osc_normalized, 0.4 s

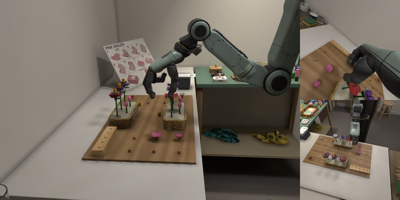R 428 376 953, 4 3 -100, 75 66 5, 44, tips 19 25 148, 31 88 150, 8 88 150, -14 48 79. Base. Camera -197 1060 1261, 67 -66 -34, -72 -70 -4

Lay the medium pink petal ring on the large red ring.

[-0.110, 0.274, -0.456, 0.006, 0.000, 0.369, 0.25, 0.000, 0.000, 0.000, 0.000, 0.000, 0.000, 0.000, 0.000, 0.000, 0.000, 0.000, 0.000, 0.000, 0.000, 0.000]
